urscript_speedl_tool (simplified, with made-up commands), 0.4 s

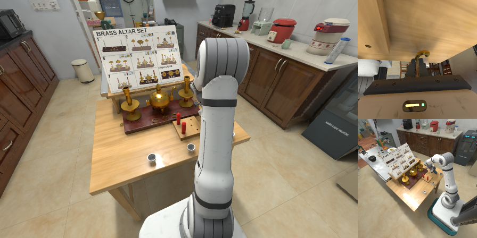R 197 511 487, 45 75 -49, 74 0 67, 9. Base. Head -23 43. Camera 550, 0 68 73, 100 0 0

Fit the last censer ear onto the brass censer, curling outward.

speedl(in_tool([-0.035, -0.009, -0.069, -0.20, 0.62, -0.39]), a=5)
rq_move(254)
set_base([0.000, 0.000, 0.000])
set_head([0.00, 0.00])
